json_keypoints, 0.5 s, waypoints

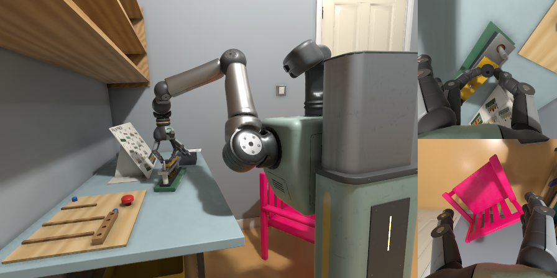R 485 -430 134, 0 0 -100, 0 100 0, 126, tips 0 -75 145, 23 74 147, 0 74 147, -23 74 147. L 418 444 122, 0 0 -100, -23 97 0, 19, tips 0 20 144, 23 -97 133, 0 -17 146, -23 -95 136. Base. Camera -491 492 338, 95 -26 -15, -27 -96 -6
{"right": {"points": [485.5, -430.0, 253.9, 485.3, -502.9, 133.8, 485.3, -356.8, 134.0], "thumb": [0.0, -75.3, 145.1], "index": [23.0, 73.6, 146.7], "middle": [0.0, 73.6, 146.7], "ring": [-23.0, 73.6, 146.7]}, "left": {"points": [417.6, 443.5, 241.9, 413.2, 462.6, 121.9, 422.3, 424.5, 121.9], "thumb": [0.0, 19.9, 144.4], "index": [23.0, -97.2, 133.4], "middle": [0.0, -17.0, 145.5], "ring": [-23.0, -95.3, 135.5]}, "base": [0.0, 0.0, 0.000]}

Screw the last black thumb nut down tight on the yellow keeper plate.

{"right": {"points": [485.4, -429.8, 253.9, 485.3, -502.7, 133.8, 485.3, -356.6, 133.9]}, "left": {"points": [417.8, 443.7, 242.0, 426.9, 451.6, 122.0, 408.5, 435.9, 122.0], "thumb": [0.0, 12.0, 141.8], "index": [23.0, -84.8, 141.6], "middle": [0.0, -5.7, 142.2], "ring": [-23.0, -87.7, 140.6]}, "base": [-0.4, 0.0, 0.000]}
